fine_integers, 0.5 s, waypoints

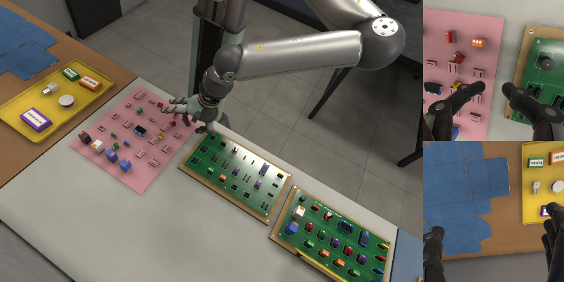R 536 -448 333, 0 0 -100, 0 100 0, 126, tips 0 -75 145, 23 74 147, 0 74 147, -23 74 147. L 393 242 78, 3 -22 -98, -10 97 -22, 21, tips 0 20 145, 23 -102 129, 0 -18 147, -23 -103 129. Base. Camera 795 484 728, -51 -21 -84, -56 82 13
53580,-44799,33345,-1,-31398,-10,12610,0,-7531,14509,2303,7364,14674,0,7364,14674,-2303,7364,14674,39335,24185,7769,-1578,30996,-3448,2070,0,2007,14529,2303,-10235,12923,0,-1833,14697,-2303,-10258,12899,0,0,0

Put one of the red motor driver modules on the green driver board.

53578,-44776,33355,4,-31390,-40,12610,0,-7529,14510,2303,7360,14675,0,7360,14675,-2303,7360,14675,38355,15738,6169,-2146,30576,-5556,2044,0,1962,14492,2303,-10221,12935,0,-1819,14703,-2303,-10141,12991,-7,23,1
